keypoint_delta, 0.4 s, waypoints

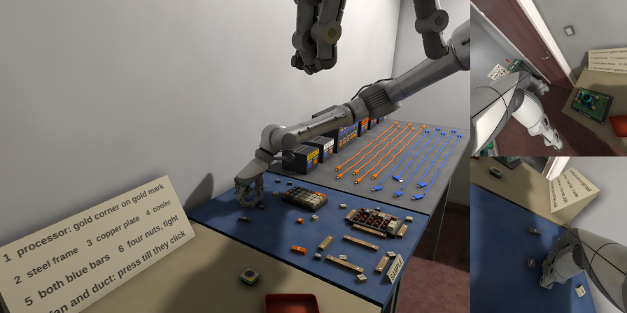R 29 537 949, 0 100 0, -87 0 -49, 3, tips 17 36 123, 19 66 124, 6 46 80, -11 43 71. L 115 21 292, 0 100 0, 95 0 32, 104, tips 9 10 133, 25 -112 135, 6 -113 135, -11 -113 131. Base. Camera 542, -2 36 93, 100 4 0

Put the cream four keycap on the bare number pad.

R506481498494499497502499502t501505498i501495498m500500494r500500495 L500500500499500500499500500 B500500500
